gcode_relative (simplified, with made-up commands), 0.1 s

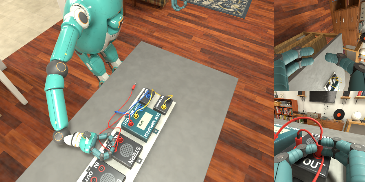R 593 -665 78, 94 33 -8, 33 -93 14, 5, tips 0 -12 130, 12 10 131, -12 10 131. L 483 283 199, 67 -18 -72, 65 -32 69, 21, tips 0 20 130, 12 -19 131, -12 -19 131. Base. Camera 797 -849 849, -29 51 -81, 86 51 1

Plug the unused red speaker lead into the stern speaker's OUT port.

T1 G91 G1 X1.2 Y-1.1 Z11.1 A0.1 B-0.9 C-0.1 S0.0
T2 G91 G1 X0.0 Y0.0 Z0.0 A0.0 B0.0 C0.0 S21.3
M100 (base) -0.1 0.3 0.0
